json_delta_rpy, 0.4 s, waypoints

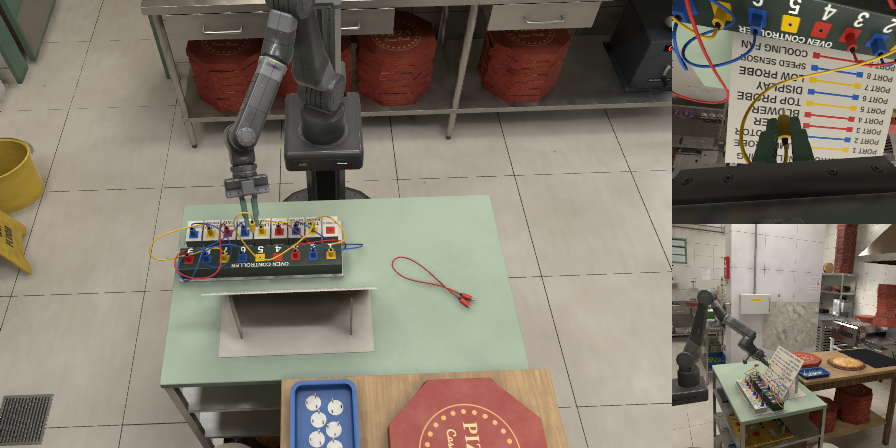R 544 -194 233, 70 9 -71, -23 97 -10, 14. Base. Camera 1490 17 1536, -58 1 -81, 3 100 -1

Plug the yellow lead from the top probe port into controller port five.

{"arm": {"position": {"x": -9.4, "y": -3.2, "z": -88.7}, "rotation": {"roll": 1.6, "pitch": 7.7, "yaw": 1.3}, "grip": 0.00}, "base": {"forward": 0.0, "left": -0.2, "turn_left": 0.0}}
